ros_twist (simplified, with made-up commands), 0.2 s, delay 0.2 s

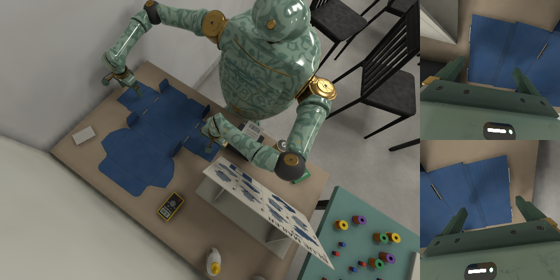R 441 -483 37, 0 5 -100, 13 -99 -5, 107. L 380 19 39, 0 -5 -100, 12 -99 5, 107. Base. Camera 662 172 897, -31 -18 -93, -65 76 7

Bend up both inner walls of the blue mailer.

right_twist: {linear: {x: -0.002, y: 0.020, z: -0.037}, angular: {x: 0.00, y: 0.00, z: 0.00}}
right_gripper: {position: 0.107}
left_twist: {linear: {x: 0.002, y: -0.020, z: -0.039}, angular: {x: 0.00, y: 0.00, z: 0.00}}
left_gripper: {position: 0.107}
cmd_vel: {linear: {x: 0.000, y: 0.000}, angular: {z: 0.00}}
